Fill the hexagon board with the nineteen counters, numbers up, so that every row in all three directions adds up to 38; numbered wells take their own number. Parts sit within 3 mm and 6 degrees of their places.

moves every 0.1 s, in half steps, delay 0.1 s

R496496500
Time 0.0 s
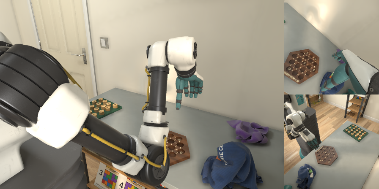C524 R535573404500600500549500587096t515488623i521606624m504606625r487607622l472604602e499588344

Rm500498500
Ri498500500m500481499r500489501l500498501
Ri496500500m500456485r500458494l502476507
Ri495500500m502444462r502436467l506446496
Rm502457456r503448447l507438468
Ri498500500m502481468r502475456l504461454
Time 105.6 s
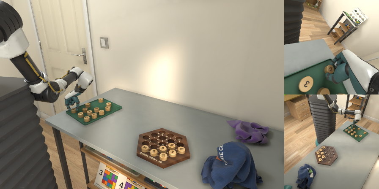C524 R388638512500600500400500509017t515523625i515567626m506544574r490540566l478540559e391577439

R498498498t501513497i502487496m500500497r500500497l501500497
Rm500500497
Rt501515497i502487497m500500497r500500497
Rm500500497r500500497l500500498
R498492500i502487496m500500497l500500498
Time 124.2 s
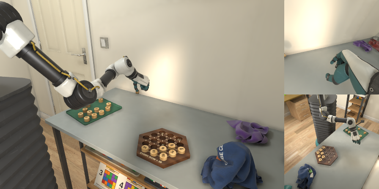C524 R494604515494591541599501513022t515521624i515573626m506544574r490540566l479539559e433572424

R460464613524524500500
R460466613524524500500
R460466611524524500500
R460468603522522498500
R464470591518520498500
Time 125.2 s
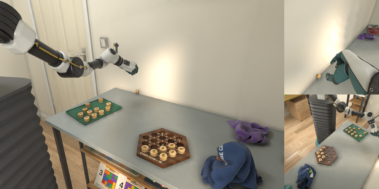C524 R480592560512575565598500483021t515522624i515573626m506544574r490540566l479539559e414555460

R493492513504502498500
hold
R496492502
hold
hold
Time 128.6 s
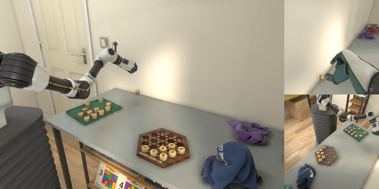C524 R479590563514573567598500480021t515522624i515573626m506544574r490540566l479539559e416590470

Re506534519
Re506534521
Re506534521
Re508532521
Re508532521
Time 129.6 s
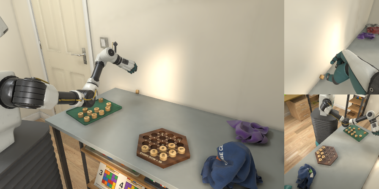C524 R479590563514573567598500480021t515522624i515573626m506544574r490540566l479539559e418605479

Re507518517
R498496498e505514514
Re505514512
R498500500e505512511
Re503510508
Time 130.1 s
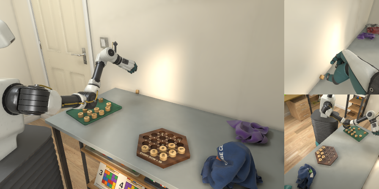C524 R479590563514573567598500480021t515522624i515573626m506544574r490540566l479539559e419609483

hold
hold
hold
hold
hold
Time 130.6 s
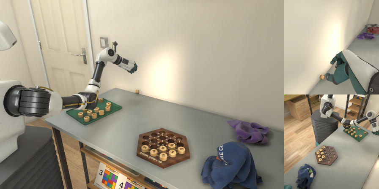C524 R479590563514573567598500480021t515522624i515573626m506544574r490540566l479539559e420611484

hold
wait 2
R498504500
R501510506
R507526515502500500500
R510540523
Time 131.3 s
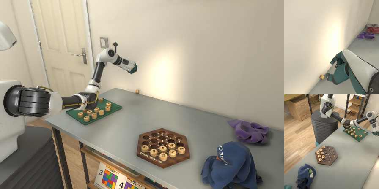C524 R480592564514573567598500480021t515522624i515573626m506544574r490540566l479539559e420611484

R515560534504500500500
R518574544504500498500
R520594548504500498500
R518606546
R513602537
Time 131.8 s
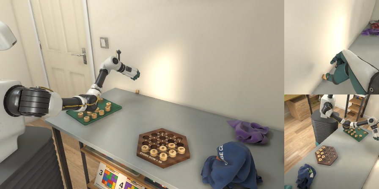C524 R484607573514572568598500480021t515522624i515573626m506544574r490540566l479539559e420614483

R508584525502498498500
R503566514
R501556508
R499540506
R497528506
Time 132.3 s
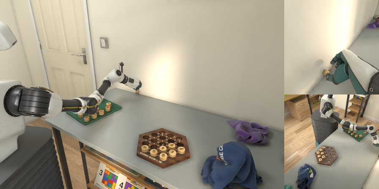C524 R486629579514571569598500481021t515522624i515573626m506544574r490540566l479539559e420617481

R498516502
R498510500
hold
R498500498
hold
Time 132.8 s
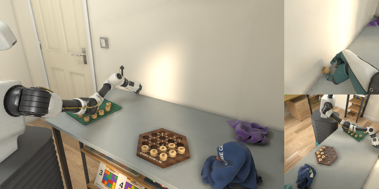C524 R486633580514571569598500481021t515522624i515573626m506544574r490540566l479539559e419617481

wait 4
R496494498
hold
hold
hold
R500504504i499498499
R501512512t501504500i500494499m500500499r500500499
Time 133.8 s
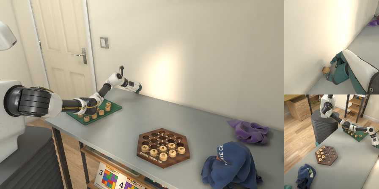C524 R486633580514571569598500481021t515522624i515573626m506544574r490540566l479539559e419617481

R500518518t501499500i500499500m500500501r499500500e503478516
R500518518t501504499i501496499m500500499r500500499
R501518514t500499500i500502500m500500501r500500501
R501510512
R499506506t499499501
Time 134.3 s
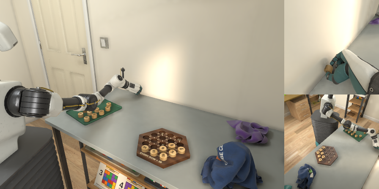C524 R487638585514571569598500481017t516525624i516570625m506544574r490540566l479539559e419613484

R498504502
R498498500
hold
R498496498
hold
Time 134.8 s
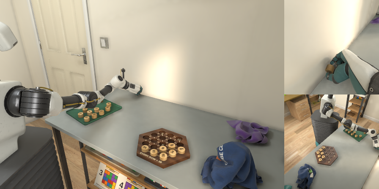C524 R487639586514571569598500481019t515524625i516572625m506544574r490540567l479539559e419609486

hold
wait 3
R497494494
hold
hold
hold
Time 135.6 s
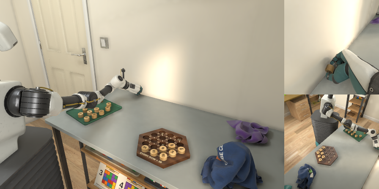C524 R487639586514571569598500481019t515524625i516572625m506544574r490540567l479539559e420610485

Rt500506500i499497500
hold
Rt500506500
Rt500505500i500497500
Rt500505500i500496500
Rt500505500
